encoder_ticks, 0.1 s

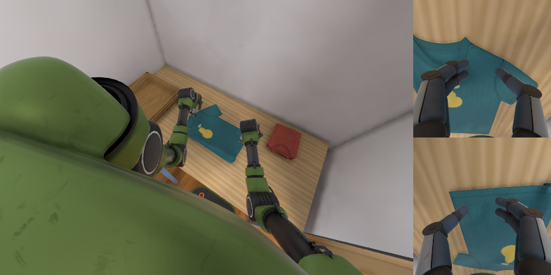R joints -34 18 80 -24 -65 -142, 563 58 54, 0 0 -100, -100 1 0, 47, tips 0 -33 146, 12 31 147, -12 31 147. L joints 27 13 88 19 -65 150, 564 433 54, 0 0 -100, 100 -1 0, 47, tips 0 33 146, 12 -31 146, -12 -31 147. Torso joints 671. Base. Camera 87 37 857, 38 25 -89, 55 -84 0
1660,2249,2964,1780,1308,435,47,0,-33,146,12,31,147,-12,31,147,2358,2191,3044,2269,1314,3749,47,0,33,146,12,-31,146,-12,-31,147,671,0,0,2048

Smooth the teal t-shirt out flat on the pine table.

1659,2247,2940,1774,1332,447,47,0,-33,146,12,31,147,-12,31,147,2357,2189,3021,2273,1338,3741,47,0,33,146,12,-31,147,-12,-31,147,671,0,0,2048
